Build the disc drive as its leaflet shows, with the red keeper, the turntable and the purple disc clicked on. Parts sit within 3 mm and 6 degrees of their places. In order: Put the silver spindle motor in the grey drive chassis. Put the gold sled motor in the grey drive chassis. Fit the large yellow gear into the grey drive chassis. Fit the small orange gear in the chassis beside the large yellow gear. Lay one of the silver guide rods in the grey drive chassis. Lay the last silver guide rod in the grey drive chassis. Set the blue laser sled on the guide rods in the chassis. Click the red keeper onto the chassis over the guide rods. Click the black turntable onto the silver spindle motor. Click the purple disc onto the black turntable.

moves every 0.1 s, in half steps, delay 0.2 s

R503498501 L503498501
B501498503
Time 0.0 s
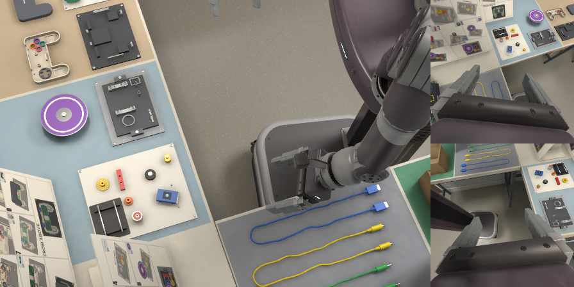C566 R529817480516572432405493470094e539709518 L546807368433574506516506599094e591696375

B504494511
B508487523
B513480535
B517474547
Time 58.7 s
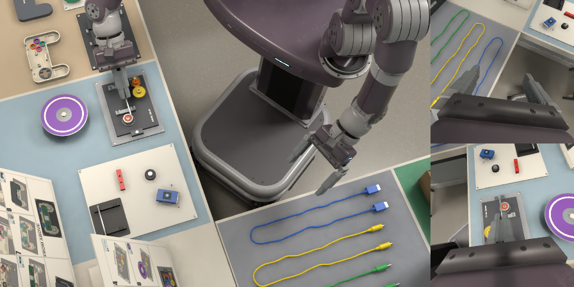C566 R461861449521575437405499468003e488763505 L570853390449574457442506581094e600742427

R500532511
R500520504
hold
hold
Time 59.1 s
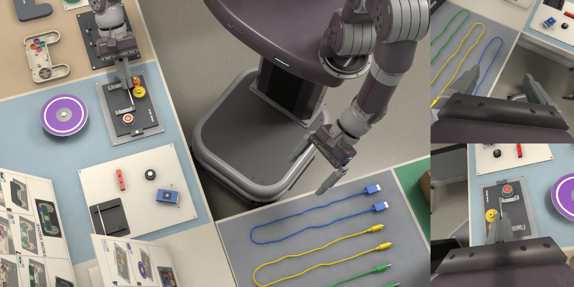C566 R461868454521575437405500468003e485767505 L570853390449575457442506581094e600742427

hold
R500498500
hold
hold
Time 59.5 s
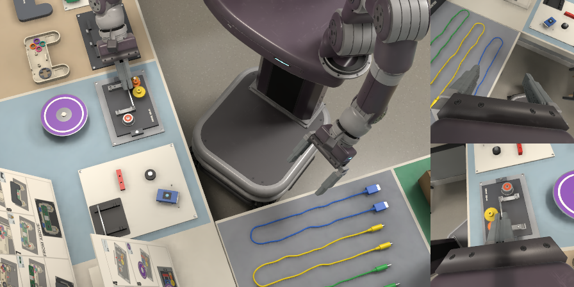C566 R461868454521575438405500468003e485767505 L570853390449575457442506581094e600742427

hold
R501502497
R500506494
R498508494e487504490
R499510496e484502491
R500510500500500500500
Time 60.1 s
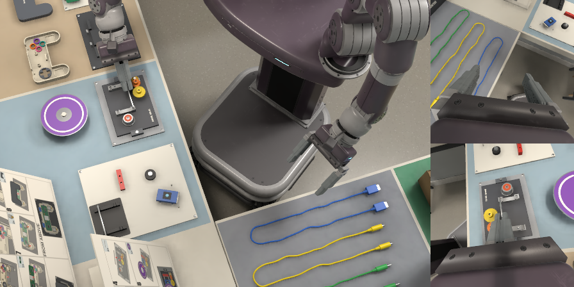C566 R461869454521575438405500468003e484768504 L570853390449575457442506581094e600742427

R501508502
hold
hold
hold
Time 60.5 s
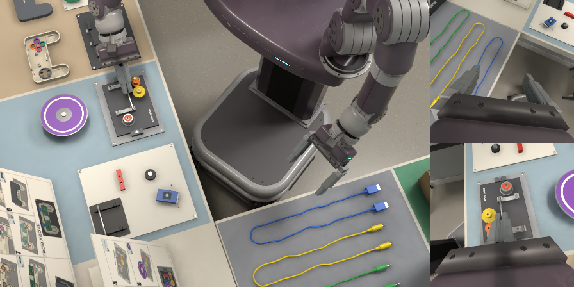C566 R461871453521575438405500468003e482769504 L570853390449574457442506581094e600742427

R500500500500500500510
R500500500500500500506
hold
hold
R503488501
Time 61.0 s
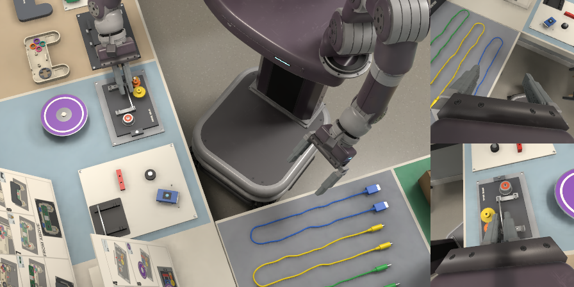C566 R461871453521575438405500468007e482769503 L570853390449575457442506581094e600742427

R501472502
R498456490
R495448470
R490458442497500499500
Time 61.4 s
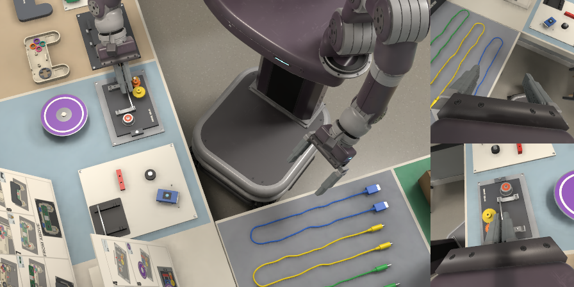C566 R461868453521575438405500468007e484765504 L570853390449575457442506581094e600742427

R483478418
R480494403497500497500
R480498398495500498500
R480498398
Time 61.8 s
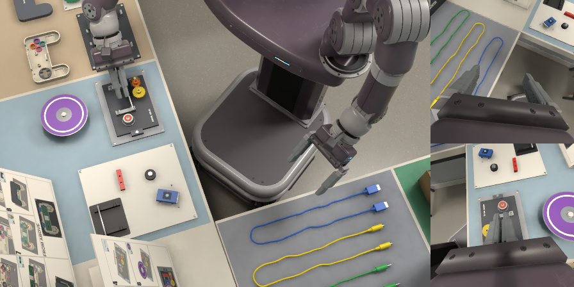C566 R458861440521575437405500468007e483765497 L570853390449574457442506581094e600742427

R478496399496500500500
R477496397
R478498399494502500500
R478498399
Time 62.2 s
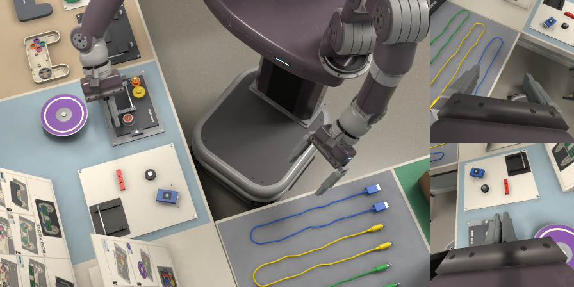C566 R454861418523573436405501467007e479771485 L570853390449575457442506581094e600742427

R478498399494502500500
R480498398
R479498401496502500500
R481500411
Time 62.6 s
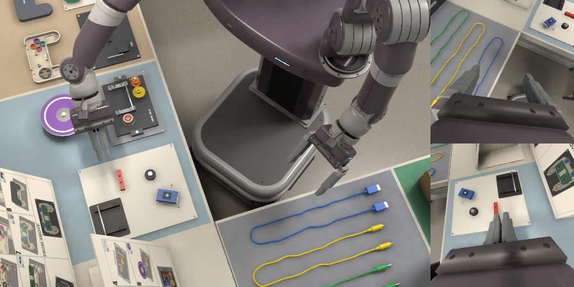C566 R450861397523571434405501468007e475779473 L570853390449575457442506581094e600742427

R483502427496500501500
R489506450496500501500
R493514477
R498514494
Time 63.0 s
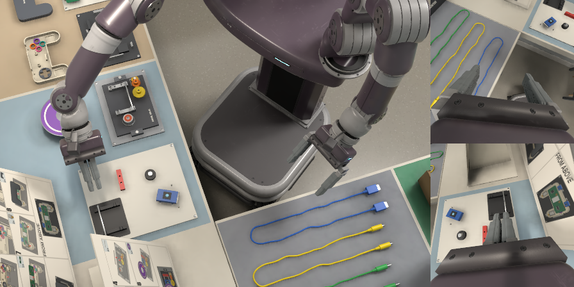C566 R447861379524570433405500467007e473789465 L570853390449575457442506581094e600742427

hold
hold
hold
hold
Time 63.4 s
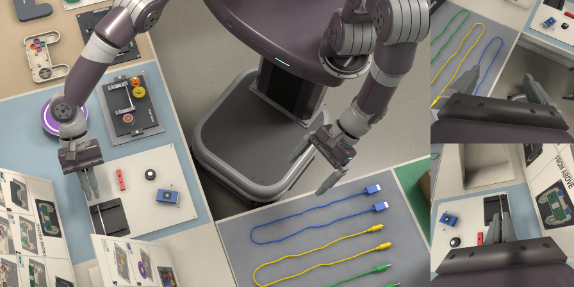C566 R446864378523570432405500468007e473791464 L570853390449575457442506581094e600742427

hold
R506504487500500500513
R511510472
R518516459
R519518454
R515524466
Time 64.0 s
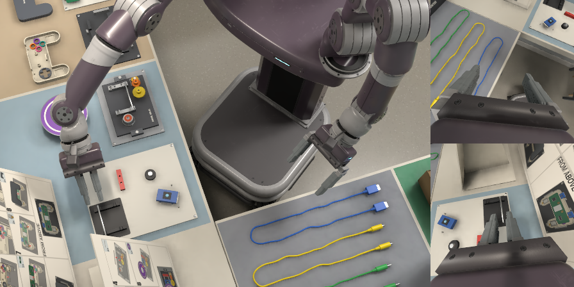C566 R448865374523570432405500468020e474795461 L570853390449575457442506581094e600742427

R508528482
R502526495
R500520500
hold
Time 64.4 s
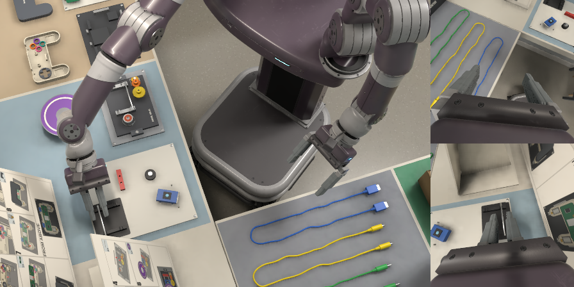C566 R450871367523570432405500468020e475803458 L570853390449575457442506581094e600742427

R501502502
hold
hold
R501498502500500500480
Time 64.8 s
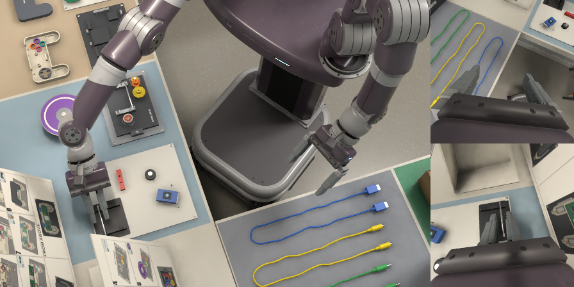C566 R450873367523570432405500468020e474804458 L570853390449575457442506581094e600742427

hold
hold
hold
R499494503
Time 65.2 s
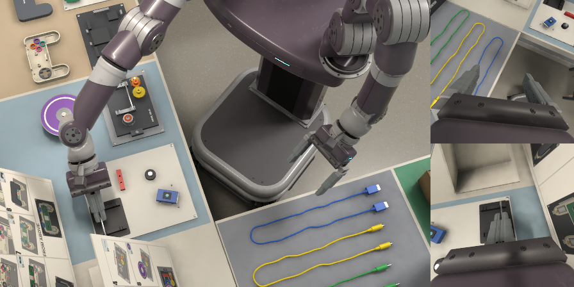C566 R450873367523570432405500468003e474804458 L570853390449574457442506581094e600742427

R499478503
R500460506
R503444525502498499500
R504440548504496499500
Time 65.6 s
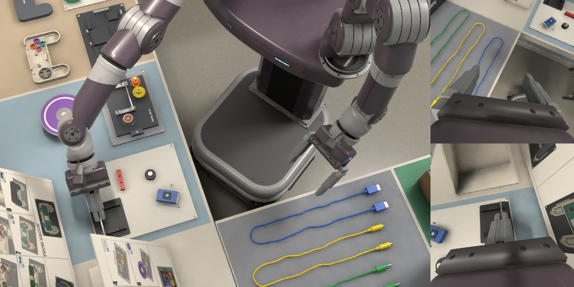C566 R450869367523570432405500468003e475801458 L570853390449575457442506581094e600742427

R505458575506492498500e501436540
R506482594507490497500e497448546
R506496603507490495500
R504498606505492496500
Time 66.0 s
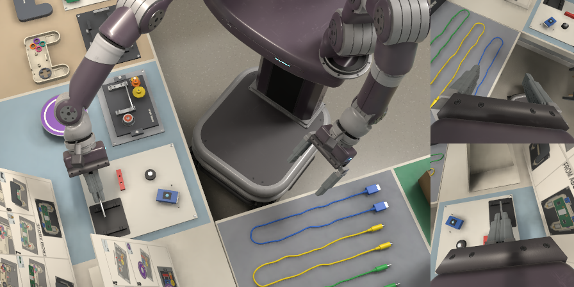C566 R451861381526571435406502465003e475787465 L570853390449575457442506581094e600742427

R504502606504494499500
R506500605502494499500
R506500605
R506500605
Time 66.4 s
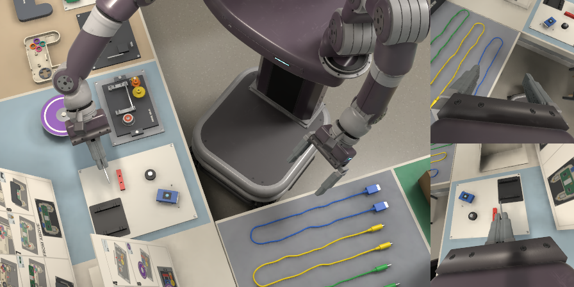C566 R451861402529572437408503461003e475778476 L570853390449575457442506581094e600742427

R504500606499500498500
R504500604497502499500
R504500604496504501500
R506500603496506501500
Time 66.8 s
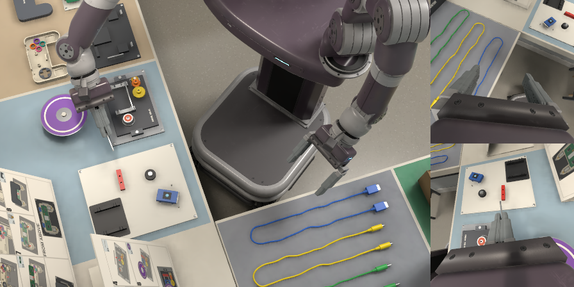C566 R451861423529571436408503462003e475771488 L570853390449575457442506581094e600742426

R505500601496508501500
R506504594496508501500
R505520569498506501500
R503534540500504500500
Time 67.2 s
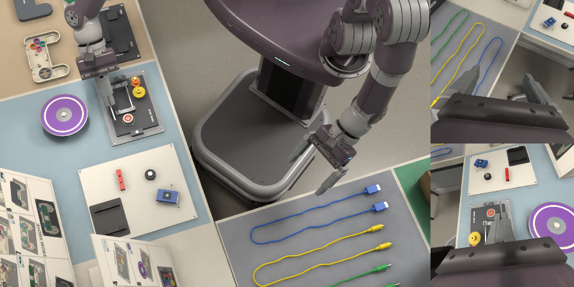C566 R452861443524569432406500467003e477767500 L570853390449575457442506581094e600742426

R500536517
R500526504
R501512502
hold
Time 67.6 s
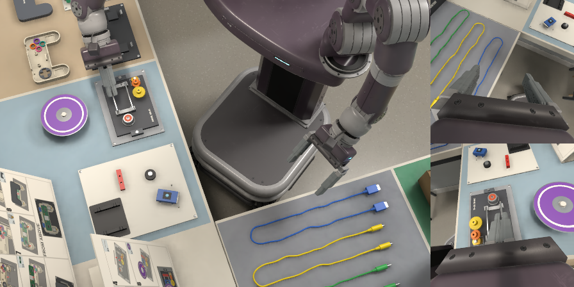C566 R452868448523569432405501468003e476771502 L570853390449575457442506581094e600742427

R501498502
hold
hold
hold
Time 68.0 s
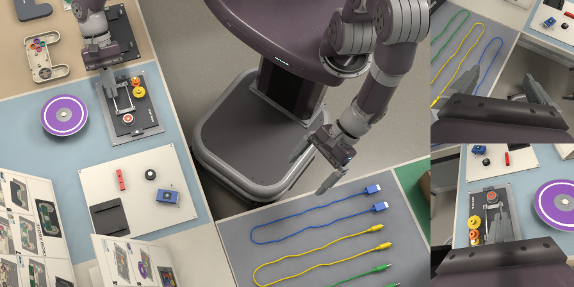C566 R452869448523569432405500468003e475771502 L570853390449575457442506581094e600742426

hold
R503504501 Le497502514
R503510501
R503512501
R500508500
R502506499
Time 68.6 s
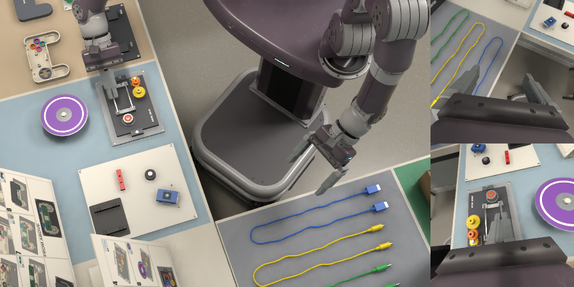C566 R452870448523569432405500468003e475773502 L570853390449575457442506581094e599742428

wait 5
R500500500
hold
hold
R500500500498500501510
R500500500498500501507
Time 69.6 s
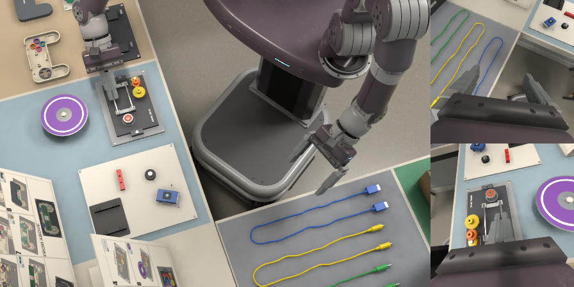C566 R452871448523569432405501468003e475773502 L570853390449575457442506581094e599742428

hold
hold
R503490501
R503474501
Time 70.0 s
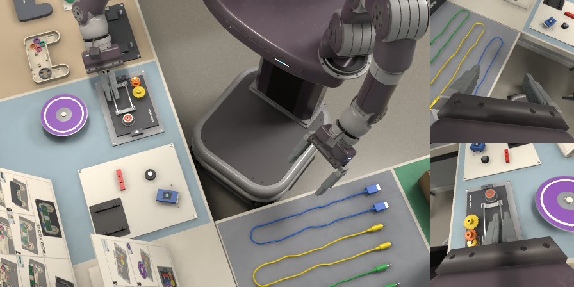C566 R452871448523569431405500468009e475774502 L570853390449575457442506581094e599742428

R507458495503502501500
R512450482508510503500
R520458469515518505500
R528476457519524505500
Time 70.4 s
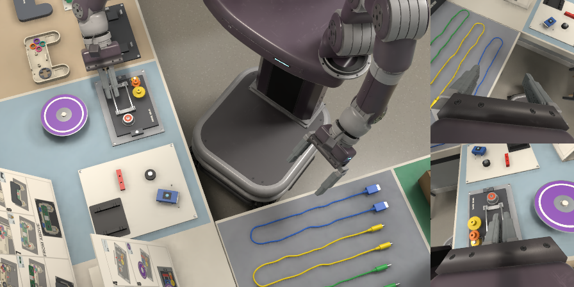C566 R453866447521570432405500470009e479767502 L570853390449575457442506581094e599742428

R534492448521526509500
R536500443520528512500
R536500443518530512500
R538500444517530515500
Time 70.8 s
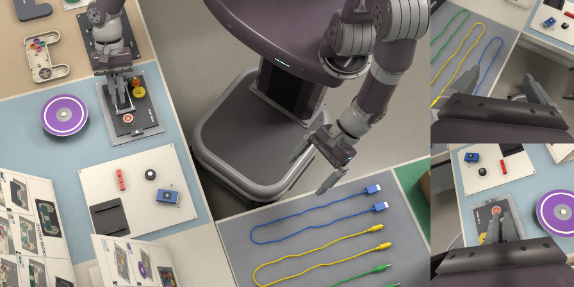C566 R459862438506580440401497487009e491760496 L570853390449575457442506581094e599742428

R538498444513530516500
R538498442509532518500
R537498445507532517500
R535498448505534518500
